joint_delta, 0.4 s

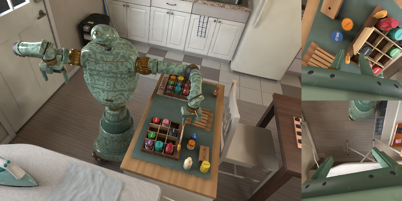R joints 135 56 -88 118 -107 139 -165, 331 -245 337, 0 0 -100, 0 100 0, 110. L joints -16 95 30 93 135 -118 -124, 387 550 170, 2 -1 -100, 19 -98 2, 42. Torso joints 360. Base. Camera 1227 354 1149, -71 -3 -70, -11 99 6

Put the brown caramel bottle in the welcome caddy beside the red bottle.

R500500500500500500500500 L513491487287475482419494 B500500500
